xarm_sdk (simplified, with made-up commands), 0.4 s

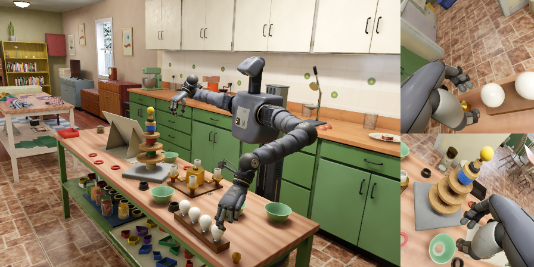R 429 -210 321, 0 0 -100, 98 21 0, 25, tips 15 27 125, 24 66 125, 6 67 125, -10 41 66, -22 39 59. L 563 633 106, 0 0 -100, -88 -48 0, 39, tips 15 -20 124, 24 -73 125, 6 -74 125, -10 -40 66, -21 -39 60. Base. Camera 1037 1418 663, -41 -88 -26, -91 41 3
right.set_servo_cartesian([428.9, -210.3, 320.5, 179.9, 0.0, 102.2])
right.set_gripper_position(217)
right.move_thumb(14.8, 27.2, 124.7)
right.move_index(23.6, 66.3, 125.3)
right.move_middle(5.9, 67.2, 125.4)
right.move_ring(-10.0, 40.6, 65.6)
right.move_little(-21.6, 38.7, 59.3)
left.set_servo_cartesian([562.9, 632.9, 106.0, -179.9, -0.3, -61.6])
left.set_gripper_position(345)
left.move_thumb(15.3, -19.9, 124.0)
left.move_index(23.8, -73.4, 125.0)
left.move_middle(6.3, -74.2, 125.5)
left.move_ring(-10.1, -40.2, 66.3)
left.move_little(-21.4, -39.2, 60.0)
base.move(0.0, 0.0, 0.0)

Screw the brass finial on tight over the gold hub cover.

right.set_servo_cartesian([428.9, -210.4, 320.7, 179.9, 0.0, 102.2])
right.set_gripper_position(216)
right.move_thumb(14.9, 27.5, 124.8)
right.move_index(23.5, 66.4, 125.3)
right.move_ring(-10.0, 40.5, 65.3)
right.move_little(-21.3, 38.7, 59.4)
left.set_servo_cartesian([560.3, 695.1, 72.3, -179.8, 0.0, -54.2])
left.set_gripper_position(343)
left.move_thumb(15.4, -19.6, 124.0)
left.move_index(23.8, -73.6, 125.0)
left.move_middle(6.3, -74.3, 124.8)
left.move_ring(-10.2, -40.2, 66.5)
left.move_little(-21.2, -39.3, 60.2)
